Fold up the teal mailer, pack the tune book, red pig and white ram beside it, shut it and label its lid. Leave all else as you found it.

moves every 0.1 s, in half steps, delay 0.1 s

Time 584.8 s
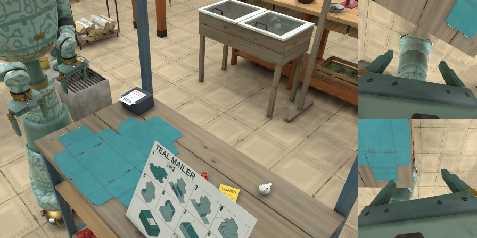C537 R362697499500600500445501416110e292625507 L376715596500600501445501417110e356666665

hold
R501500502500498500500
R500500504500494500500
R500502511500484500500
R501506517501472502500
R500508526501462502500e502518510
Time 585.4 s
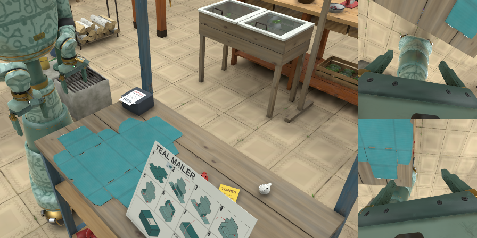C537 R362698502500600501456501410110e292625507 L376715596500600501445501417110e356666665

R500510532501452502500e501524513
R503512538503440501500e503524514
R501512540503432501500e504526516
R501512545503426501500e501528519
R501512549503420501500e502530521
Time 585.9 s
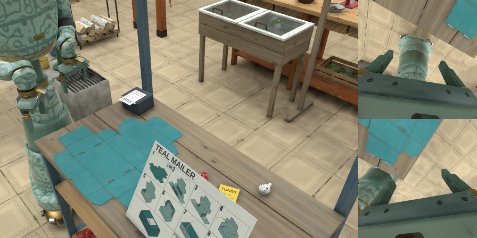C537 R363701512498600502514502401110e292632511 L376715596500600501445501417110e356666665

R499512550503414501500e501532523
R497512551503408501500e498536527
R497510551504406498500e497536529
R497508551504406498500e495536530
R496508549504406498500e494534533
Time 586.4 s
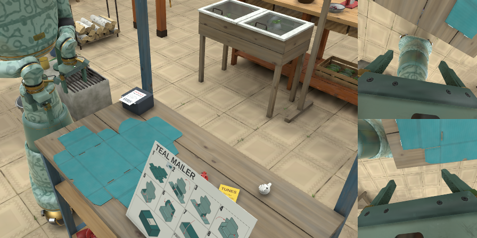C537 R362704526497600502585504448110e292642519 L376715596500600501445501417110e356666665

R495506545503406497500e492534533
R493504542501408497500e490532534
R493504540501412497500e490532534
R491502536501416497500e488530533
R491502530501420497500e488526533
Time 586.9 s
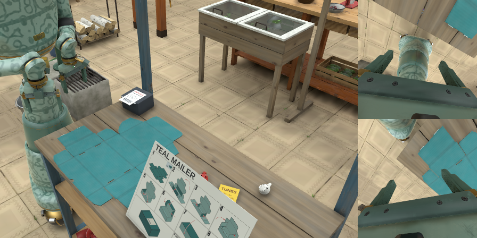C537 R360706537498600502595501531110e289651528 L376715596500600501445501417110e356666665

R491500525501428497500e490524532
R489500522499436498500e489522531
R491500519499442498500e490518528
R492498516499450498500e490514523
R493498514500458500500e493512520
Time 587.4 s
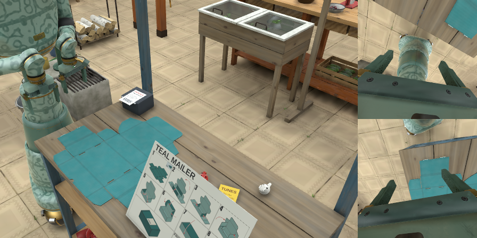C537 R358705543500600501560499580110e286656536 L376715596500600501445501417110e356666665

R492500507498466501500e493510516
R494500507498476501500e495508513
R497498503500486500500e497504508
hold
hold
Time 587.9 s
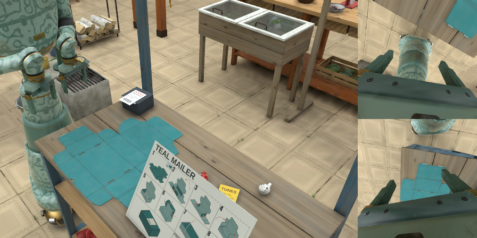C537 R357705544500600500543500590110e285658539 L376715596500600501445501417110e356666665

R498500501500500500500
hold
R501500502 B500502499
B499505497
B499507495
B498509494
B498511494
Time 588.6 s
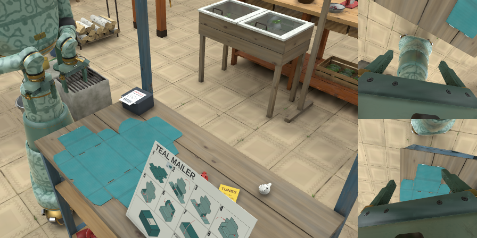C537 R357705546500600500544500590110e285658541 L376715597500600501444501417110e357666666

B498513492
B498515490
B497517489
B497519488
B496521487
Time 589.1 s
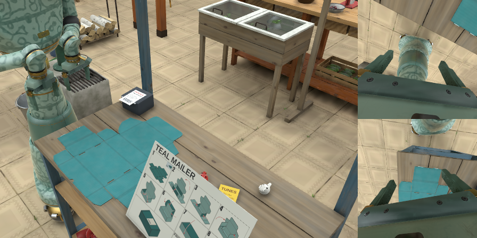C537 R357705552500600500547500588110e285658551 L379715603500600501441501419110e363666674

B496523486
B496525484
B496527483
B495529482
B495530481
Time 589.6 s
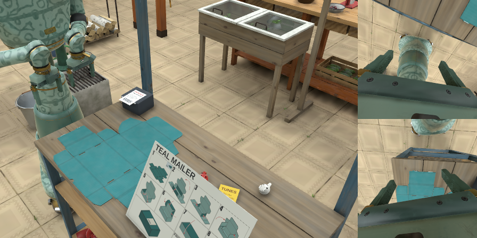C537 R358705562500600500552500585110e286658566 L383715612500600501436501423110e372666684

B495532479
B495534478
R500500500 B495536478
B494538477
B494539475
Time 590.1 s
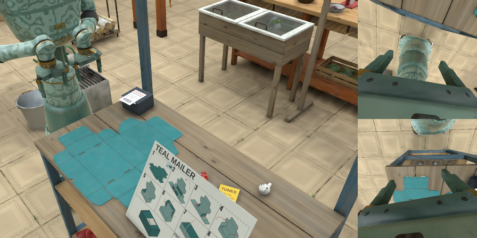C537 R361705574500600500559500581110e289658582 L389715622500600501431501428110e382666693

B494540474
B494542474
B493543473
B493544472
B493546471
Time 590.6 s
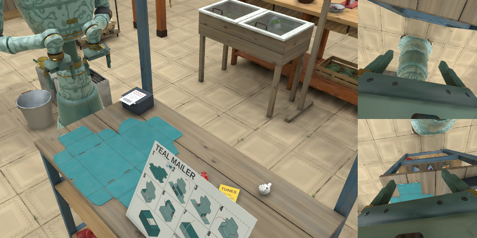C537 R366706592500600500567500574110e296658610 L399715636500600501423501436110e402666709

B493547471
B493548470
B493549469
B493549469
B492550469
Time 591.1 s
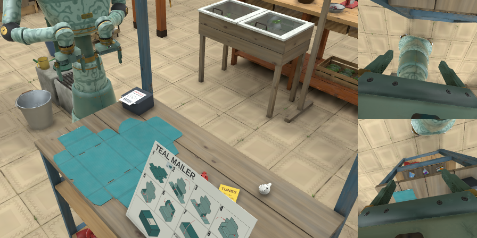C537 R372705609500600500575500566110e304658631 L410715649500600500417501445110e419666720

B492551468
B492552467
B493553467
B493553467
B492553466
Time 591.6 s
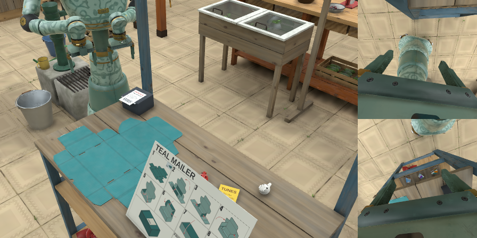C537 R382705627500600500582500557110e317658658 L425715662501600500411501455110e442666732

B492553466
B492554466
B492554466
B492554466
B492554466
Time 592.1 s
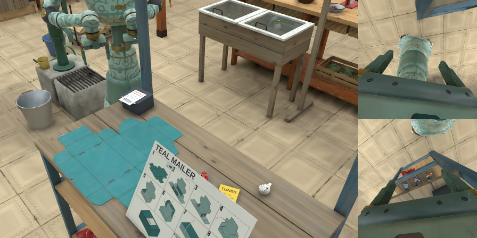C537 R395705645500600500589500545110e335658684 L442715674501600500405501468110e468666741

B492554466
B493554467
B493553467
B492553467
B492553467
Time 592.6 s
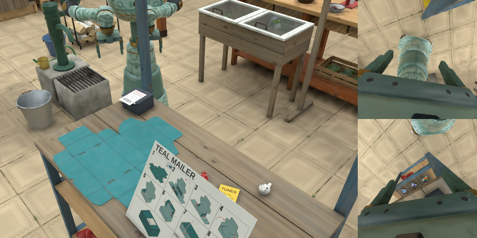C537 R412705662500600500595500532110e360658712 L463715684501600500402501482110e501666747

B492552467
B493551467
B493550468
B493550469
B492549470
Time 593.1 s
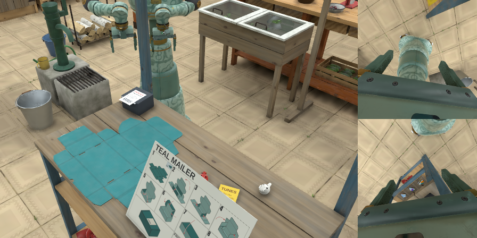C537 R429705675500600500598500520110e384658731 L482715691501600500400501494110e528666748

B492548470
B493547470
B494545471
B494544472
B493543473
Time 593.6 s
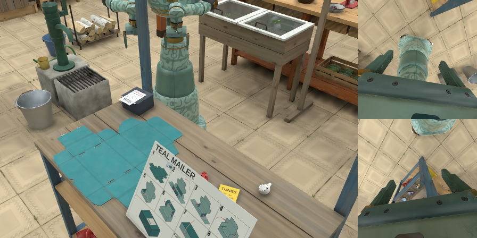C537 R445705685500600500600500508110e406658746 L500715695501600500400501506110e552666746

B493542474
B494541475
B494539475
B494537476
B495536478
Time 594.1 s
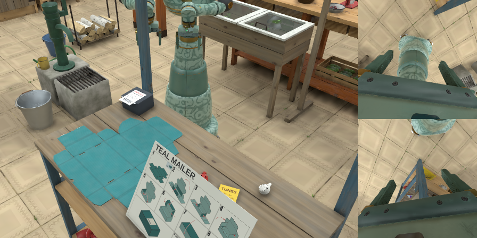C537 R461705692500600500600500498110e427658756 L516715696501600500401501516110e572666743

B495534479
B495532479
B495531480
B495529482
B495527483
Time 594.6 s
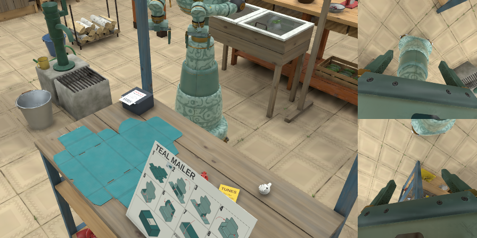C537 R473705697500600500600500490110e445658763 L528715696501600500403501524110e588666738

B496525484
B496523486
B497521487
B497520488
B497517489
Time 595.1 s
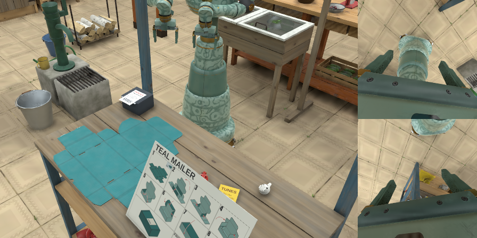C537 R483705699500600500599500485110e458658767 L538715696501600500404501529110e599666734

B497515490
B498513492
B498511493
B499509494
B499507496
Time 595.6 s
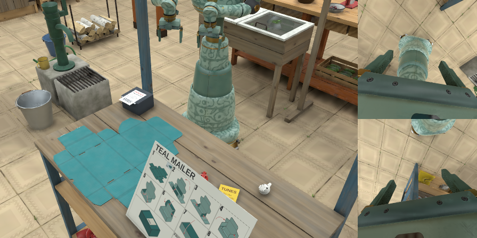C537 R488705701500600500598500481110e465658769 L543715695501600500405501532110e605666732

B499504498
B499502499
B501501499
B503502498
B505505496
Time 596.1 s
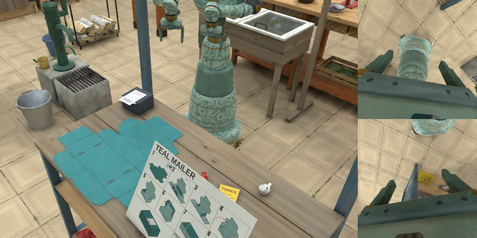C537 R489705701500600500598500480110e466658769 L544715695501600500406501533110e606666731

B507508494
B509510492
B512512490
B515515488
B517517486
